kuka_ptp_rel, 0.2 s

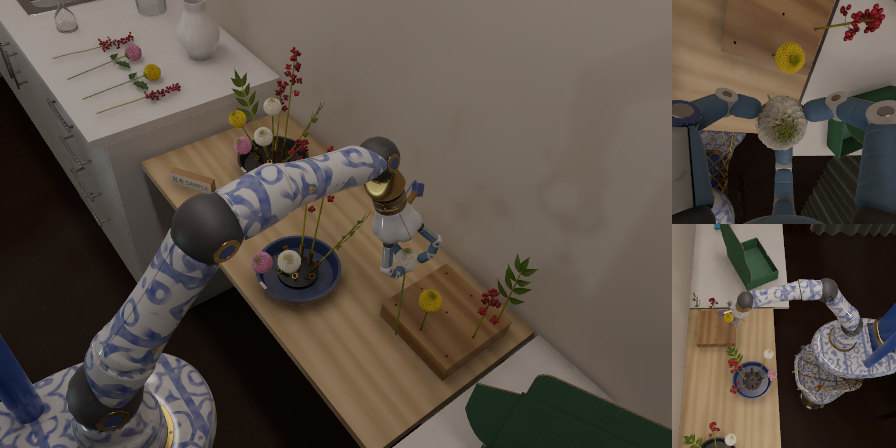R joints 10 29 15 75 -26 67 111, 629 -75 1070, 21 -28 -94, -21 -95 24, 41, tips 0 -31 133, 23 14 132, -24 13 132. Torso joints 507. Base. Camera 39 -532 1911, 46 53 -72, 79 -60 6

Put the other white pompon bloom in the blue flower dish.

PTP_REL {A1 -6.12, A2 -2.04, A3 -0.46, A4 2.49, A5 -1.83, A6 2.96, A7 6.69}
GRIP(25.7)
